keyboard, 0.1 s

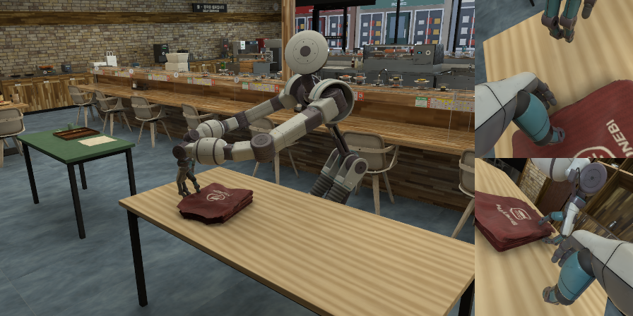R -314 812 2256, -3 98 -21, -16 -21 -97, 60, tips 22 17 153, 30 98 154, 6 98 154. L -273 840 2042, 50 81 -30, 69 -58 -43, 56, tips 21 -20 153, 30 -96 154, 6 -97 154. Base. Camera 909, -1 30 95, 100 4 0

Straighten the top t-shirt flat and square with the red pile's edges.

L> a1 r1 w1
